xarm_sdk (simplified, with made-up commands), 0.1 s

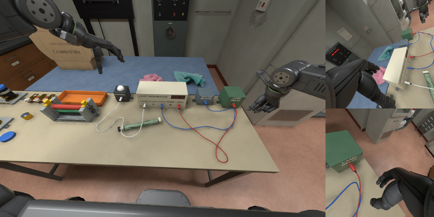R 487 -414 128, -8 40 -91, 21 -89 -41, 35, tips 12 16 105, 20 63 105, 6 63 105, -9 34 55, -18 33 50. L 525 216 317, 4 -8 -100, -78 61 -8, 81, tips 13 10 103, 18 -89 104, 3 -90 105, -11 -90 102, -24 -88 86. Base. Camera 131 2 521, 66 3 -75, 4 -100 0
right.set_servo_cartesian([487.3, -414.4, 128.1, -155.8, -0.6, 12.9])
right.set_gripper_position(366)
right.move_thumb(12.3, 15.5, 104.5)
right.move_index(20.2, 63.0, 105.3)
right.move_middle(5.7, 62.7, 105.1)
right.move_ring(-8.6, 34.1, 55.3)
right.move_little(-18.1, 33.0, 50.0)
left.set_servo_cartesian([525.4, 215.5, 316.7, -175.3, -1.9, -128.2])
left.set_gripper_position(850)
left.move_thumb(12.6, 10.3, 103.3)
left.move_index(17.7, -89.0, 104.3)
left.move_middle(3.3, -89.5, 105.2)
left.move_ring(-10.6, -90.1, 102.1)
left.move_little(-23.7, -87.9, 85.7)
base.move(0.0, 0.0, 0.0)

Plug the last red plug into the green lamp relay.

right.set_servo_cartesian([477.6, -411.5, 133.9, -156.3, -0.1, 14.2])
right.set_gripper_position(368)
right.move_thumb(12.4, 15.7, 104.6)
right.move_index(20.2, 62.5, 105.3)
right.move_middle(5.6, 62.6, 105.1)
right.move_ring(-8.6, 34.2, 55.4)
right.move_little(-17.5, 33.1, 49.4)
left.set_servo_cartesian([525.8, 215.4, 316.6, -175.3, -1.9, -128.2])
base.move(0.1, 0.0, 0.0)
